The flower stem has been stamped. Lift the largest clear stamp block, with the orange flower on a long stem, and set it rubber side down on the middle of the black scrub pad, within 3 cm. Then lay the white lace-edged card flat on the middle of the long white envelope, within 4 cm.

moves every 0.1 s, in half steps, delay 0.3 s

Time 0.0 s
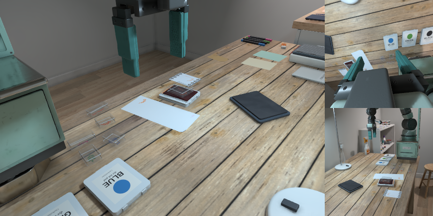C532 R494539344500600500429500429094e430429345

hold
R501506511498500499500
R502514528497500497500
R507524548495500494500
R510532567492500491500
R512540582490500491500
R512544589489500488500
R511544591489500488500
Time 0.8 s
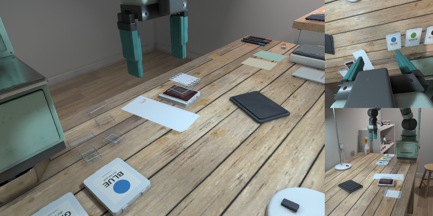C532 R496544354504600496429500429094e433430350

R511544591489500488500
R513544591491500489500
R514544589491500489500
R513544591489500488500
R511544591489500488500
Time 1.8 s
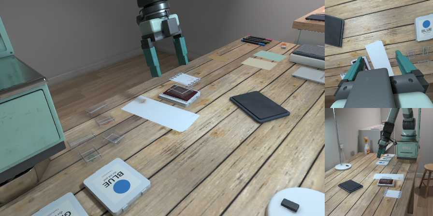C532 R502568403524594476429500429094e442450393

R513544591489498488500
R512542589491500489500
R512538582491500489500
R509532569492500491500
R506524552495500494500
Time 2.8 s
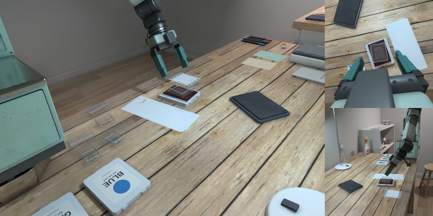C532 R507585439537585462429500430094e439482420

R503508497
R508520494
R511536491
R513548489
R514550487
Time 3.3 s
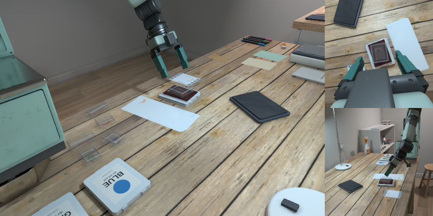C532 R508587439537585462429500429094e440483420

R512542489
R510532493
R508524494
R504514495
R501506498
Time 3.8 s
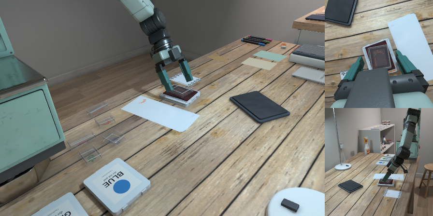C532 R511599436537585462429500429094e443492421

hold
R500500500500500500460
R500498500500500500460
R500498500500500500460
R500500500500500500463
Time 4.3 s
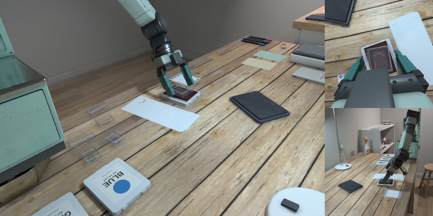C532 R512601435537585462429500429094e444494421

hold
hold
hold
hold
R500482500
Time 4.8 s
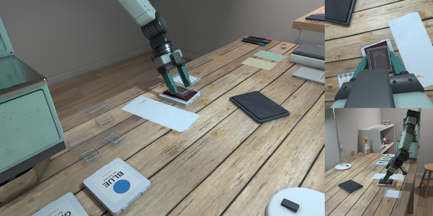C532 R512600435538585462429500429061e444493421

R502460501
R516444494500498500500
R533442487500494500500
R554460480500482500500
R569484476500470500500
R586496471500464500500
R592498468500464500500
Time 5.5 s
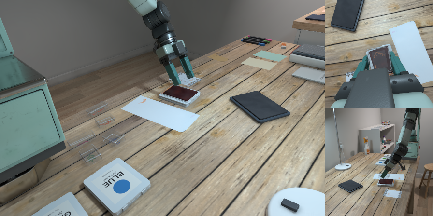C532 R517589433539585464432500427061e446485417

R597500466500464500500
R599500466500464500500
R597498468500466500500
R599498466501464498500
R594500469502464499500
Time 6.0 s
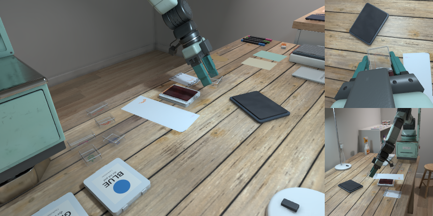C532 R540588425548585478459499409061e459486405

R592502468502464501500
R574508474500468500500
R556518481500474500500
R536538490500486500500
R528556489
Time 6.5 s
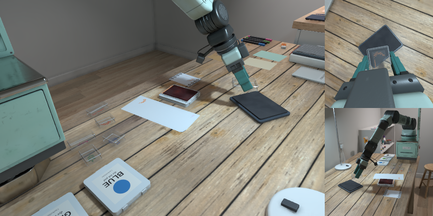C532 R566588416552585495491500400061e475496386

R511552497
R502534499501500498500
R500520500
R500512500
R500504500
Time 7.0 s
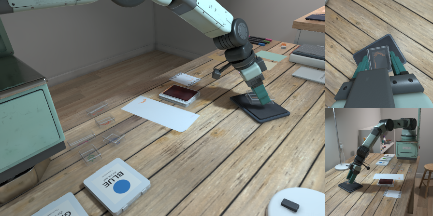C532 R574599414553585500500500400061e479510383

hold
hold
R500502500500500500533
hold
hold
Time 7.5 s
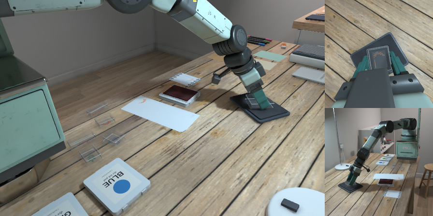C532 R574601414553585500500500400061e479511383

hold
hold
hold
R498488499
R496470501
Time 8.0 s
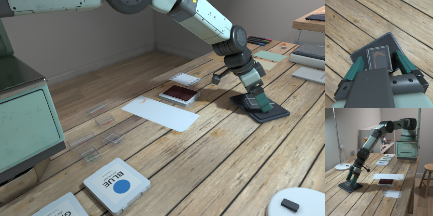C532 R574602414553585500500500400094e479512383

R490448505
R482432513501502502500
R467440528504508507460
R446470549509518513460
R432496563511526518460
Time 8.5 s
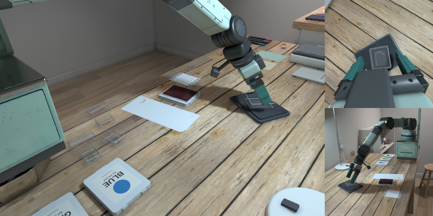C532 R571592415553585500500500400094e477500383

R424504574513528520500e483494530
R419506579515528521460
R419504579513528520460
R418504582513528520463
R421504579513526518500
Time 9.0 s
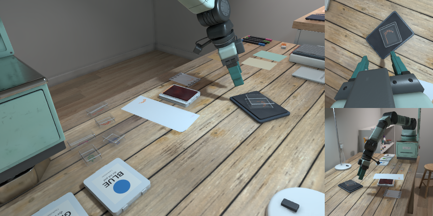C532 R553588432539592499477509403051e472494391

R418506580515526521500
R418504582515528521500
R423504578513528520500
R423506578515528521500
R435512565512524516500
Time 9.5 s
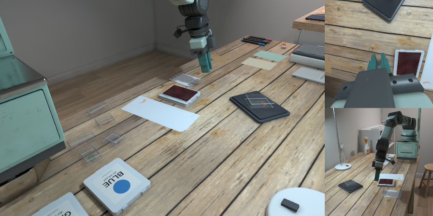C532 R531589454521598504450514414014e466496401

R450524550509516511500
R468536530506510508500
R485542515
R496534505
hold
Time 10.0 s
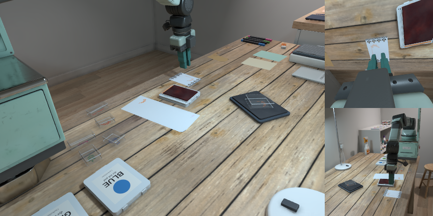C532 R516594469509599510433514427014e462501408

hold
hold
R500500500
R500510500
R500528500
R498538499500502500500
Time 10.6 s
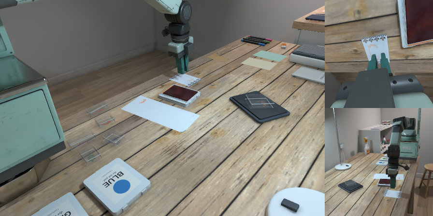C532 R515599470509599510433514427014e462505408

R498538499
R500528500
R500518500
R496508501500498500500
R484504499500492500500
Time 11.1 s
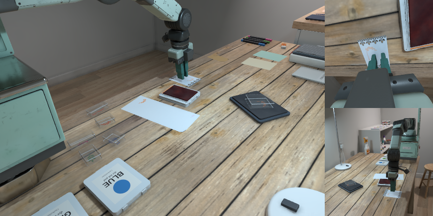C532 R515607470509599510432514428014e462512409

R467504499500486500500
R455504497500480500500
R447504497500476500500
R445504497500476500500
R451504498499478502500
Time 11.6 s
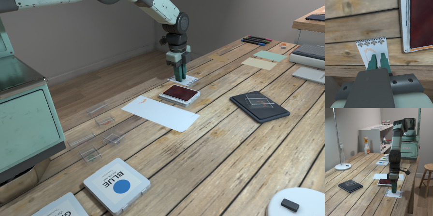C532 R511607470509599511438514423014e461506409

R463504498499482502500
R478494498
R488476499500496500500
R501464504495498503540
R507464512486500506540
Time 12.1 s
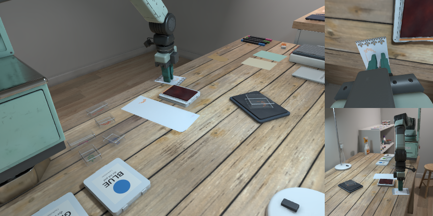C532 R499607469507599513454514412014e460498409

R506476514483500510540
R505488512485500508540
R505496506490500505540
R501498504495500503540
R499500502499500502533
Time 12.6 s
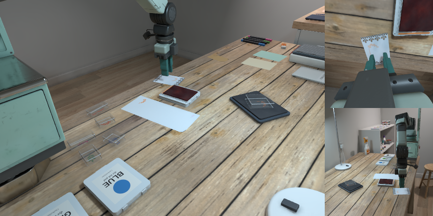C532 R500600472502600503454504411039e458502412

R500500500500500500500
hold
hold
hold
R502516501
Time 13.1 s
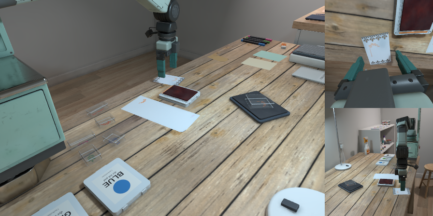C532 R500599472500600500454500411094e457505413

R506530502
R506534502500502500500
R504530501
R502524499
R502516499
R502510501
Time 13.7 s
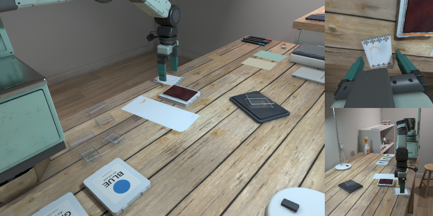C532 R501605473500600500453500412094e457512414

R499508502
hold
R498504499500500500482
hold
hold
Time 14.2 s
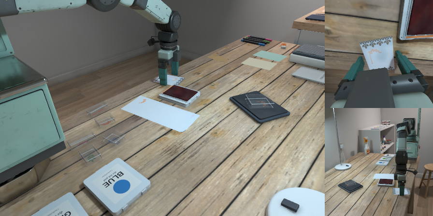C532 R501608473500600500453500412094e457515414

hold
hold
hold
hold
R500498500
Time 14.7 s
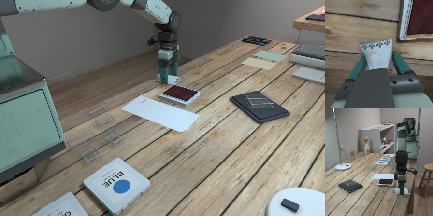C532 R501608473500600500453500412076e457514414

R500494500
R500492500
hold
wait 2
R500482500
R499460498
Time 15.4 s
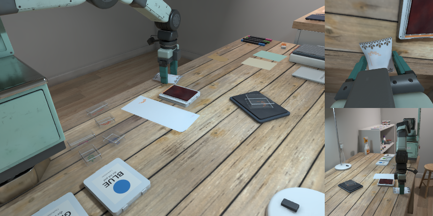C532 R501607473500600500453500412076e457513414

R497444480e514430481
R493446458499502502500
R489462430500504500500
R485488408500506500500
R484498396499506502500
R483500393499506502500
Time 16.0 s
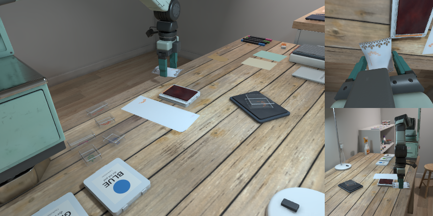C532 R500596466500600500452500412076e460493407

R482500391498506499500
R481500394498506499500
R482500397499506502500
R484502397499506502500
R486514406499506502500
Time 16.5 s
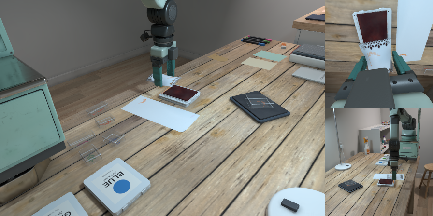C532 R496595438501600500448501415076e462474394

R487528421
R492544448498502499500
R495552480498502499500
R499542498
R501528498
